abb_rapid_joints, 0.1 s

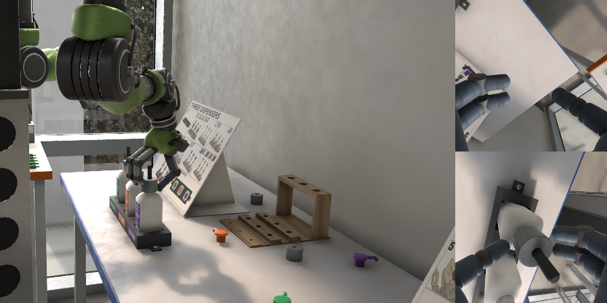R joints -38 -29 116 -12 -72 -144, 224 -103 126, -34 -3 -94, -94 -6 35, 46, tips 0 -32 129, 12 31 130, -12 31 131. L joints 18 -7 118 -42 -107 -102, 367 385 243, 0 0 -100, -34 94 0, 45, tips 0 32 130, 12 -31 131, -12 -31 131. Torso joints 817. Base. Camera -479 -1051 464, 69 69 -20, 71 -70 5
T_ROB_R: MoveAbsJ [-37.6,-28.5,116.4,-11.7,-71.7,-144.1], vmax, fine, tool0;
T_ROB_R: g_MoveTo 46.4;
T_ROB_R: Set_thumb [0.0,-32.4,129.3];
T_ROB_R: Set_index [11.5,30.9,130.2];
T_ROB_R: Set_middle [-11.5,31.3,131.0];
T_ROB_L: MoveAbsJ [17.6,-7.0,117.5,-42.1,-107.2,-101.9], vmax, fine, tool0;
T_ROB_L: g_MoveTo 45.4;
T_ROB_L: Set_thumb [0.0,31.7,129.5];
T_ROB_L: Set_index [11.5,-30.8,130.8];
T_ROB_L: Set_middle [-11.5,-30.8,130.8];
Set_torso [816.7];
Set_base [0.0,0.0,0.0];

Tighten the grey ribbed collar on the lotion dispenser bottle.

T_ROB_R: MoveAbsJ [-38.6,-28.5,116.3,-4.9,-68.1,-166.8], vmax, fine, tool0;
T_ROB_R: g_MoveTo 36.6;
T_ROB_R: Set_thumb [0.0,-27.4,129.3];
T_ROB_R: Set_index [11.5,25.9,130.2];
T_ROB_R: Set_middle [-11.5,26.3,130.0];
T_ROB_L: g_MoveTo 45.2;
T_ROB_L: Set_thumb [0.0,31.9,129.1];
T_ROB_L: Set_index [11.5,-30.8,130.1];
T_ROB_L: Set_middle [-11.5,-30.8,130.1];
Set_base [0.0,-0.1,0.0];
